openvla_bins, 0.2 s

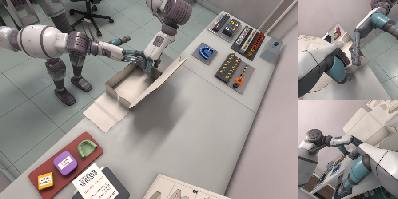R -63 -244 810, 75 -33 57, 60 69 -40, 119, tips 21 -12 152, 30 129 154, 10 128 154. L 16 -142 791, -1 56 83, 60 -66 45, 31, tips 21 -32 153, 30 -84 154, 6 -84 154. Base. Camera 1498, 18 -50 -85

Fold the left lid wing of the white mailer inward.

128 128 128 128 128 128 224 128 128 128 128 128 128 128 128 128 132 116 110 128 125 127 69 128 128 128 128 128 128 128 128 128 128 128 128
